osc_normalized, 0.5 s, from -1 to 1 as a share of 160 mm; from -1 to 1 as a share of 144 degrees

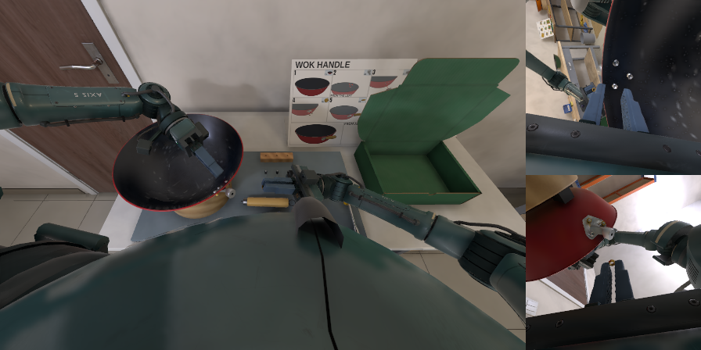R 333 52 985, -35 88 33, -90 -41 13, 7. L 338 178 997, -40 -75 -53, 40 38 -84, 24. Base. Head 12 55. Camera 100 15 1363, 56 12 -82, 21 -98 0

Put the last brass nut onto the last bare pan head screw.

[-0.082, 0.098, 0.033, 0.049, 0.238, -0.077, 1.00, 0.000, 0.000, 0.000, 0.000, 0.000, 0.000, 0.56, 0.000, 0.000, 0.000, 0.000, 0.000]
